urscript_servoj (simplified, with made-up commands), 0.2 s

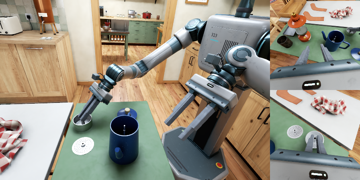R joints 48 17 -42 86 -159 73 31, 832 -119 54, 69 11 -71, 16 -99 0, 14. L joints 68 51 -61 135 -137 96 71, 621 242 225, 71 0 -71, 0 -100 0, 51. Torso joints 689. Camera 884 440 529, -43 -74 -52, -88 47 6
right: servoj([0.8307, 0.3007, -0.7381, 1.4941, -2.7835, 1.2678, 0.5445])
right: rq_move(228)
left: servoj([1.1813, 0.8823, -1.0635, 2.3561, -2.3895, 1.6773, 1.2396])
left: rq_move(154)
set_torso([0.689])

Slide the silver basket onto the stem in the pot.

right: servoj([0.8375, 0.3035, -0.7345, 1.5065, -2.7736, 1.2796, 0.5425])
right: rq_move(255)
